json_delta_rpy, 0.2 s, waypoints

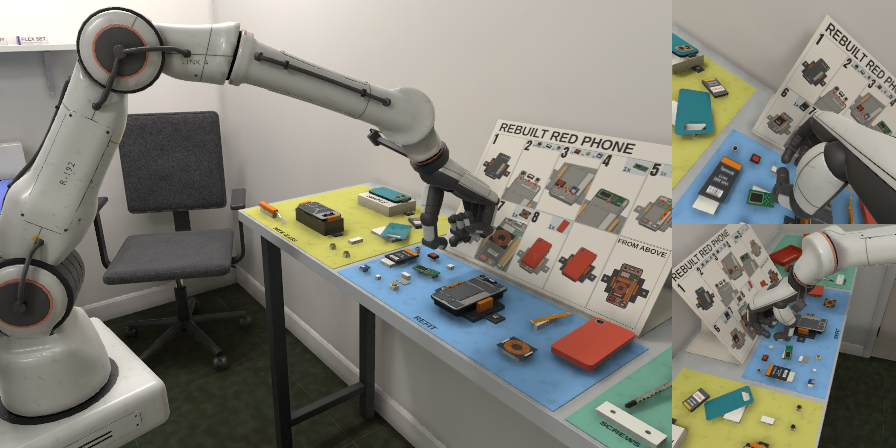R 686 -282 45, -4 2 -100, 96 -28 -4, 0, tips 24 51 155, 26 82 157, 9 62 105, -14 57 93, -30 56 85. Camera -74 -772 433, 64 68 -35, 72 -69 -2

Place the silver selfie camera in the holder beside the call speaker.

{"arm": {"position": {"x": 15.4, "y": 49.5, "z": -1.1}, "rotation": {"roll": -0.2, "pitch": -2.1, "yaw": 0.1}, "thumb": {"thumb_x": 0.1, "thumb_y": 0.1, "thumb_z": 0.0}, "index": {"index_x": -0.1, "index_y": -1.0, "index_z": 0.8}, "middle": {"middle_x": -0.4, "middle_y": -0.2, "middle_z": -0.6}, "ring": {"ring_x": -0.1, "ring_y": -0.6, "ring_z": -0.7}, "little": {"little_x": 0.6, "little_y": -0.2, "little_z": -0.8}}}
